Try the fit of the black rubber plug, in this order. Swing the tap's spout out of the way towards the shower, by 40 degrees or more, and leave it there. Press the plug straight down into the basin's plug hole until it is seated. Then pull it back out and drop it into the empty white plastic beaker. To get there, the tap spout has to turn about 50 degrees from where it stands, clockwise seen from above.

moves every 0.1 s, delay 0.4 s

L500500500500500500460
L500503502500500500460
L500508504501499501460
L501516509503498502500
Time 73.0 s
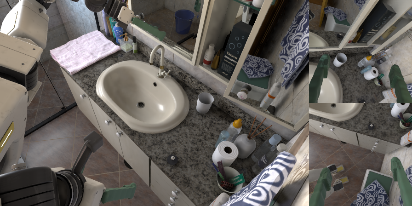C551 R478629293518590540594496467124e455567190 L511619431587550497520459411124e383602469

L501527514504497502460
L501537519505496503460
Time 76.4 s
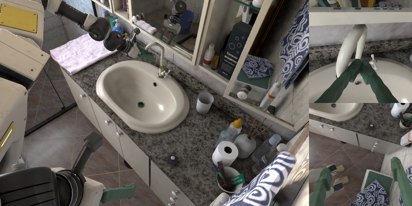C551 R478629293518590540594496467124e455567190 L502691487571562534543500410000e383599468

L504500488
L506501476499503500500
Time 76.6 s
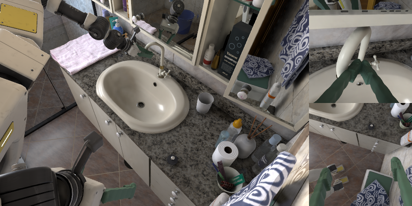C551 R478629293518590540594496467124e455567190 L502691488571562534543500409000e383599468

L509501465499504501540
L511503456500505502540e510510503
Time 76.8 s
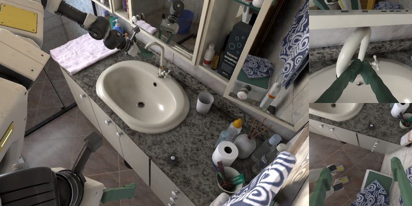C551 R478629293518590540594496467124e455567190 L502691488571562534542500409000e383599468

L512505451500506501540e512514504
L512507449500507501536
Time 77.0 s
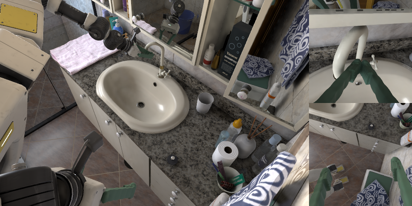C551 R478629293518590540594496467124e455567190 L503691484572562533541500409000e384600468

L511510450500507502500
L510513449499507502500
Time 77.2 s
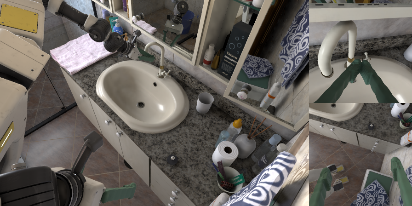C551 R478629293518590540594496467124e455567190 L505691476572563530538500408004e386602469

L509513449499507501500
L508514450500506501500
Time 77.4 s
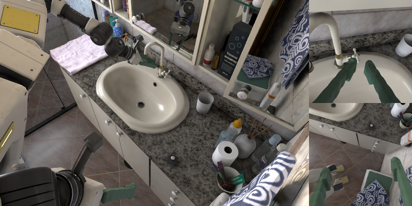C551 R478629293518590540594496467124e455567190 L508692464573563526533500406031e390605470

L509514450500506501500
L509514449500507501500
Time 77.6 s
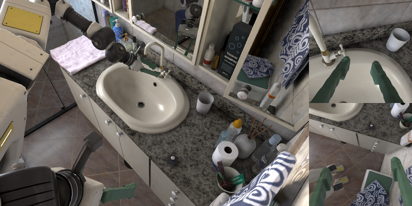C551 R478629293518590540594496467124e455567190 L511695453574564522528501404046e395608471

L509514450499507502500
L509514449499506502500
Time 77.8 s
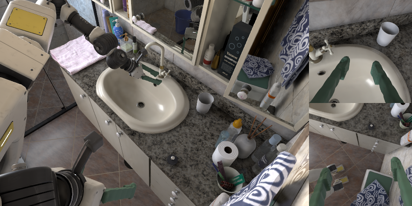C551 R478629293518590540594496467124e455567190 L512698442574565518523501403046e401613471

L509513450500506501500
L509513450500507501500
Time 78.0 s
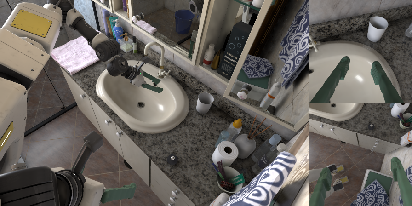C551 R478629293518590540594496467124e455567190 L515701431574565515519501402046e408619470

L509513450499507501500e536527484
L509514450499506501500e538525482
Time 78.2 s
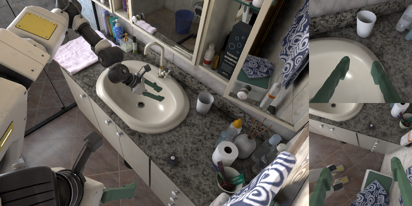C551 R478629293518590540594496467124e455567190 L517704419574566511514501401046e416625469

L509514449500506502500e539527478
L509513449500507502500e536526475
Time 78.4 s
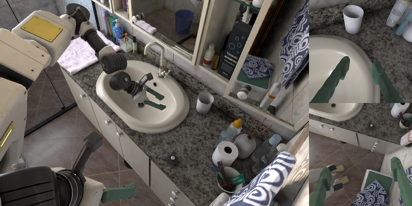C551 R478629293518590540594496467124e455567190 L519707408574567507509501400046e423632466

L508514450500507501500e533524474
L508514450500506501500
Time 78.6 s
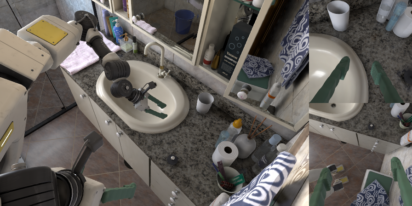C551 R478629293518590540594496467124e455568190 L521710397574568503504500400046e432638463

L509513451499506501500
L508512455499506501500
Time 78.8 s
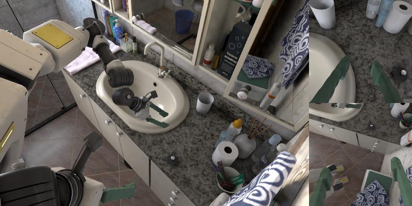C551 R478629293518590540594496467124e455567190 L523713385573569499499500400046e440643457

L506510462500505501500
L504507474500504501500
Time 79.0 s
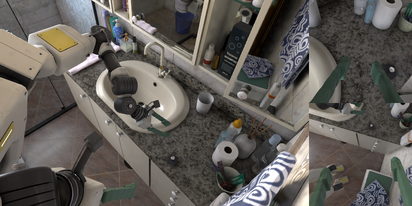C551 R478629293518590540594496467124e455567190 L525717374572569496494501400046e448649451

L502504485
L500501493
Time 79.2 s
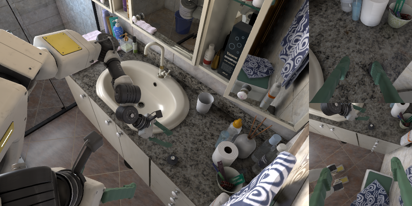C551 R478629293518590540594496467124e455567190 L527719364571570492489500401046e453654445

L500500498
hold
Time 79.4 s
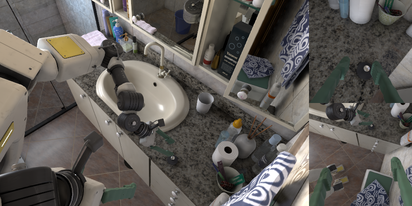C551 R478629293518590540594496467124e455567190 L528721356570570490486500401046e456656440

hold
L502504500500500500490
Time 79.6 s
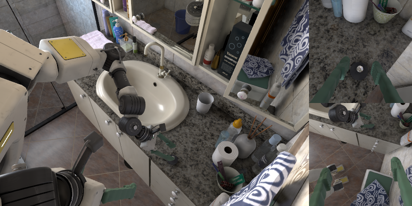C551 R478629293518590540594496467124e455567190 L528722353570570489485500401046e457657439

L504509500
L506514500
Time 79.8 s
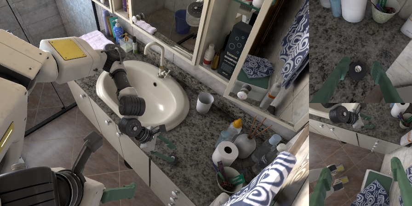C551 R478629293518590540594496467124e455567190 L529722353570570489485500401046e457657439

L508518500
L510520499500501500500
L509520499
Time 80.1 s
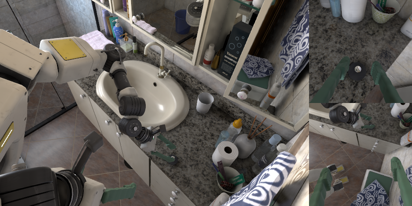C551 R478629293518590540594496467124e455567190 L529723353570570489485500401041e457658439

L507515500
L505510500500500500500
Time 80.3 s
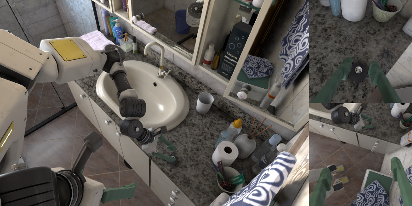C551 R478629293518590540594496467124e455567190 L531727353570571489485500401036e457659438

hold
hold
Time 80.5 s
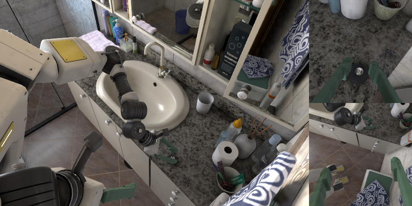C551 R478629293518590540594496467124e455567190 L533731353570571489484500401036e457660438

L500500500
L500501500500500500470
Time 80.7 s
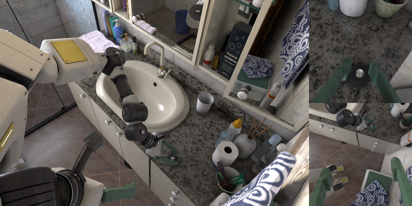C551 R478629293518590540594496467124e455567190 L535735353570571489484500401036e457661437

hold
hold
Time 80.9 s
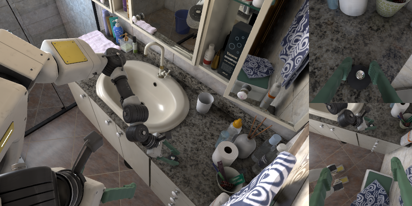C551 R478629293518590540594496467124e455567190 L535735353570571489484500401036e457661437

hold
hold
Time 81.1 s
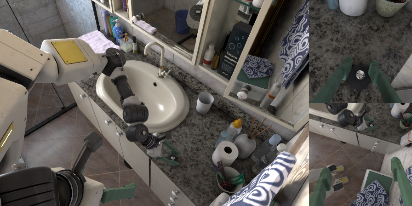C551 R478629293518590540594496467124e455567190 L535735353570571489484500401036e457661437

hold
hold
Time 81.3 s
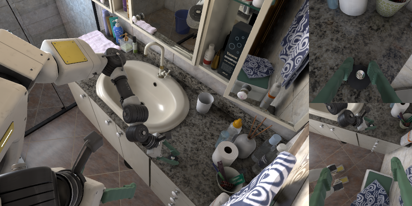C551 R478629293518590540594496467124e455567190 L535736353570571489484500401019e457661437

hold
hold
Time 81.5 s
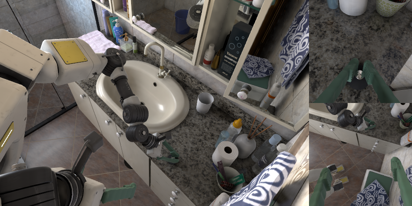C551 R478629293518590540594496467124e455567190 L535736353570571489484500401009e457661437

hold
L500494501e502495501
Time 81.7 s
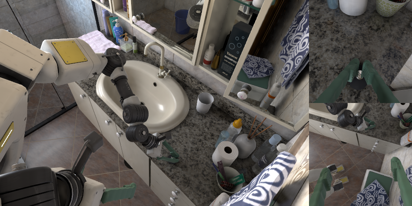C551 R478629293518590540594496467124e455567190 L535736353570571489484500401006e457661437

L499488502e502492503
L498479505
L496472509
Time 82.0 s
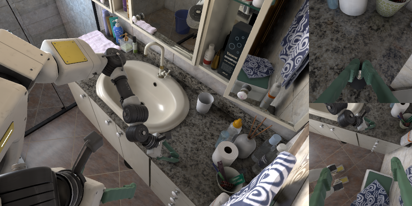C551 R478629293518590540594496467124e455567190 L535735353570571489484500401005e457661437

L493471519500499500500
L489477528
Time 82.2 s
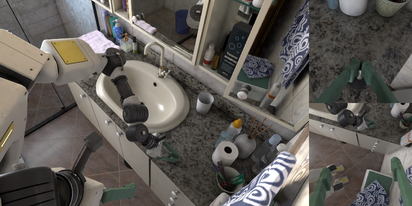C551 R478629293518590540594496467124e455567190 L535734353570571489484500401005e457659437

L485488537500499501500
L482498544500499501500
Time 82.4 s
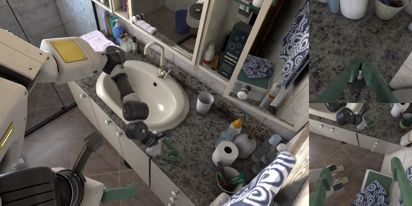C551 R478629293518590540594496467124e455567190 L534728354570571489484500401004e457657439

L481502546500499500500
L481502547500499500500
